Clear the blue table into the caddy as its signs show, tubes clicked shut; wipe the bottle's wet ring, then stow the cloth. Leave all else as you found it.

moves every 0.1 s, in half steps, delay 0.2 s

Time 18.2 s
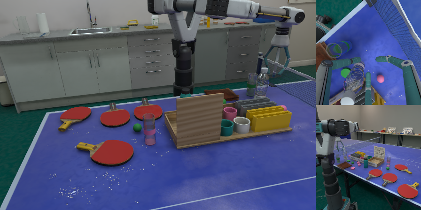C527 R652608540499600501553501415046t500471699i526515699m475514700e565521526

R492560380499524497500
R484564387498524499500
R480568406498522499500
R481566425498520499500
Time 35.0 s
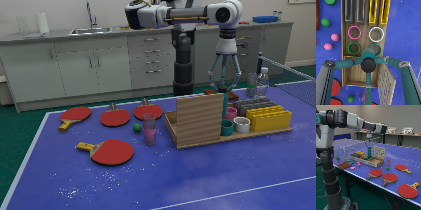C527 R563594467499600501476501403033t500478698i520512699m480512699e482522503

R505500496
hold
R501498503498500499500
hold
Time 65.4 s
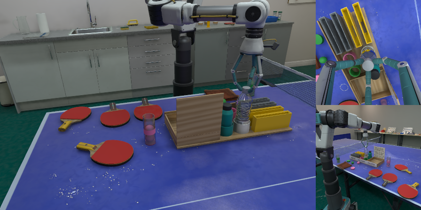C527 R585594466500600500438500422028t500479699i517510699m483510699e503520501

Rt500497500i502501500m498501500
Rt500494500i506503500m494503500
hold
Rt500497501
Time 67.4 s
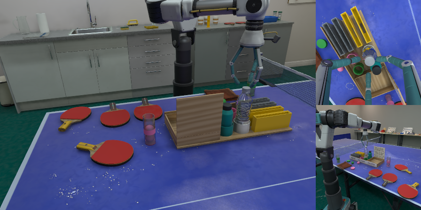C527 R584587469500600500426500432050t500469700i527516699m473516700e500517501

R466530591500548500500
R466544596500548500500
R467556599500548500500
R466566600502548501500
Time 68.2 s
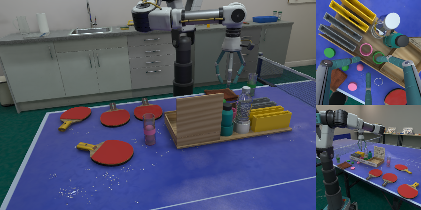C527 R574599495500600499403500477050t500469700i527516699m473516700e486526504

R473590584501548498500
R477592572501548498500
R482588556500544500500
R487580539500538500500
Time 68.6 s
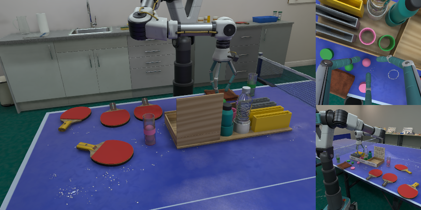C527 R569614510500600499400500504050t500469700i527516699m473516700e481534507

R494562522500530500500
R499544511500522500500
R500524504
R501510503500506500500
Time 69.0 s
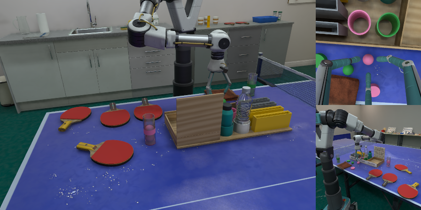C527 R566629518500600500404500528050t500469700i527516699m473516700e479543511

hold
hold
R501498503
hold
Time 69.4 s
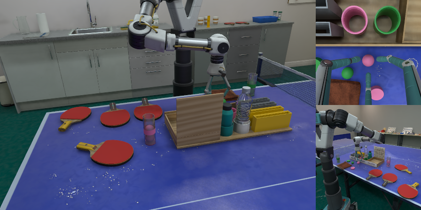C527 R566631518500600500405500532050t500469700i527516699m473516700e479544512

R501502503
R501510503
R501522503
R501530503
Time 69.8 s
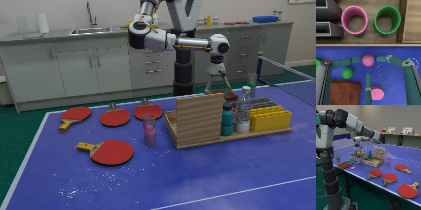C527 R566631518500600500405500532050t500469700i527516699m473516700e479544512

R501532503
R501528503
R501520503t500506500i496497500m505497500
R501512503t500511500i491494500
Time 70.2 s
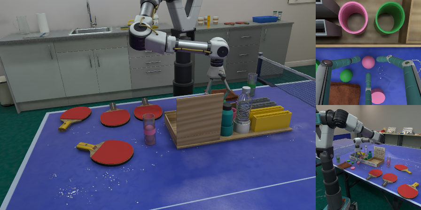C527 R566635518500600500405500532050t500469700i527516699m473516700e480545512

R501506503t500506500m505497500
Rt500505500i496498500m505497500
Rt500503499m504498499
Rt500508497i493496497m508495497
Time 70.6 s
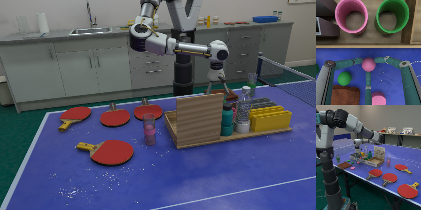C527 R566638518500600500405500532037t500476700i521512700m477513700e480547513

Rt500511496i487492495m513492495
Rt500510497i487492496m512493496
Rt500507498i490494497m509494497
Rt500507499
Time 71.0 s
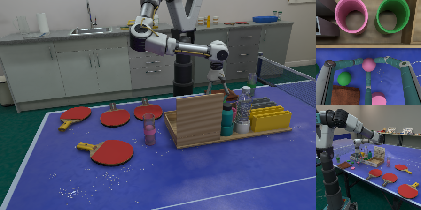C527 R566639518500600500405500532033t500479699i520512699m479512699e480547513

R501494503
R501484503m509495498
R499468502
R489450496
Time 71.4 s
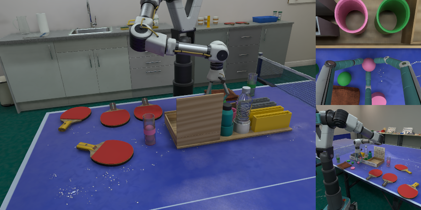C527 R566639518500600500405500532033t500479699i520512699m479512699e480546513

R476436489
R451428472
R430424458
R410428440
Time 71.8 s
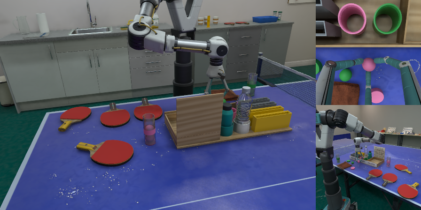C527 R565632517500600500405500532032t500479699i520512699m480512699e478544512

R400434429502498501500
R398442421i491493497m509496497
R397450418
R397456414
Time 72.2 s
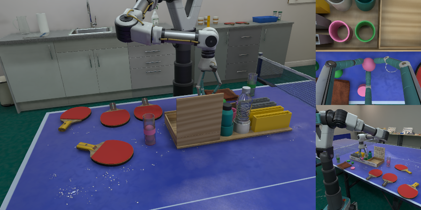C527 R550620507500600500405500531032t500479699i520512699m480511699e460532513

R395460413
R395462410
R395464410500502500500
R395466410i490495497m507496498
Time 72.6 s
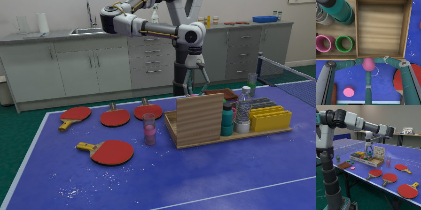C527 R535613494500600500405500531031t500479699i520511699m481512699e450526516

R396466411
R395466410
R394466412497500501500
R394468412
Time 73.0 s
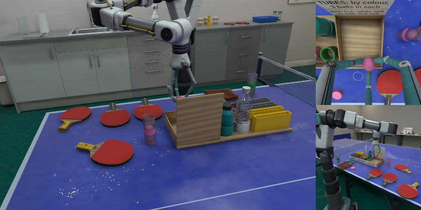C527 R517608479500600501405500532031t500479699i520511699m481512699e440519521

R395474413
R403482420
R413488430
R433498448
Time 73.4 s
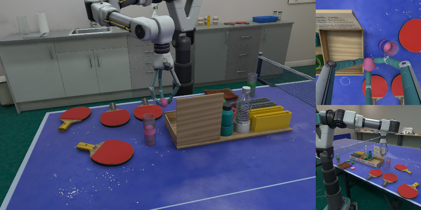C527 R500603464500600500405500532031t500479699i520511699m481512699e435515524

R455504465
R476506482
hold
hold
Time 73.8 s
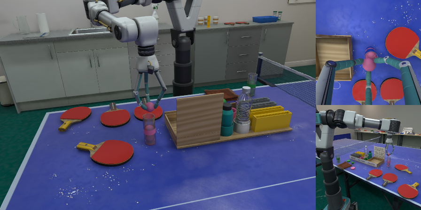C527 R487603453500600500405500532031t500479699i520511699m481512699e434514524

hold
hold
hold
hold
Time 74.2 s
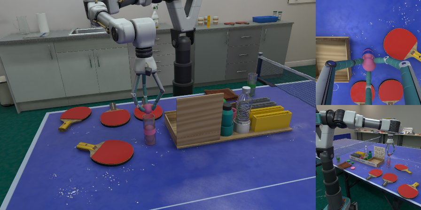C527 R486604452500600500405500532031t500479699i520511699m481512699e434514524

hold
R502494504
hold
hold
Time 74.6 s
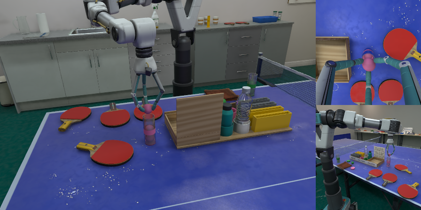C527 R486604452500600500405500532031t500479699i520511699m481512699e434514524

R500496504
hold
hold
R502510504
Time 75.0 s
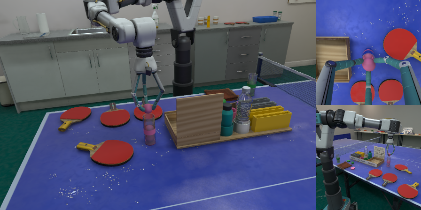C527 R486603452500600500405500532031t500479699i520511699m481512699e434514524

R504524505
R504536505
R502536504t500505499i492495498m505497499
R501526503t500502500i497498500m502499500
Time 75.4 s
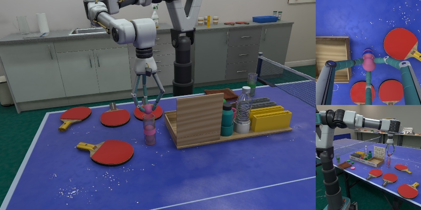C527 R486606452500600500405500532031t500479699i520511699m481512699e435515524

R501512503t500499500i501500500m499500500
Rt500499500i501501500m499501500
Rt500498500i502501500m499501500
Rt500498500i502501500m498501500
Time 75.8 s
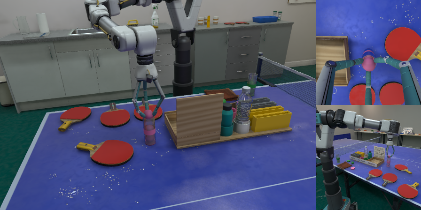C527 R486610452500600500405500532034t500478699i521512699m479512699e435517524

Rt500493500i504502500m496502500
Ri504502500m496502500
Ri502501500
hold
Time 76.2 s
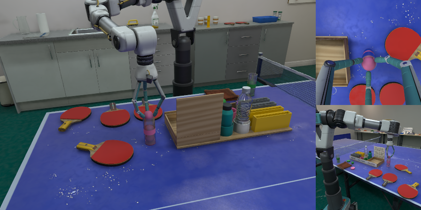C527 R486610452500600500405500532040t500475699i523513699m477514699e435517524

hold
R506488510t500494500i505503500m495502500
R513478521t500490500i509505500m492505500
R529472542i508505500
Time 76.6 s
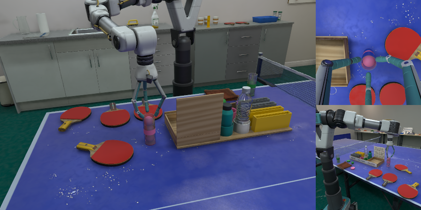C527 R486610452500600500405500532046t500471699i526515699m474515699e435517524

R542476563
R559486586
R571498602m499500500
R576508612
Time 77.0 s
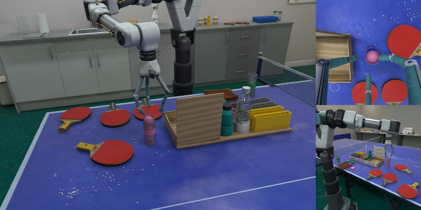C527 R490607458500600499405500532065t500461699i534519699m467520699e434515525

R579516616e499502502
R579522616e504506498
R577524615
R577528615503500499500
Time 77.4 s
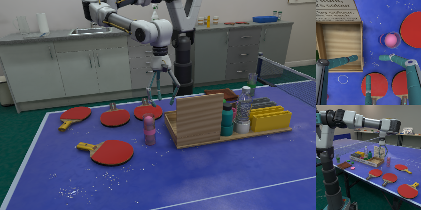C527 R503609477500600499405500532066t500461699i534520699m466520699e432515526

R574530616
R574530616
R574532616
R574532616
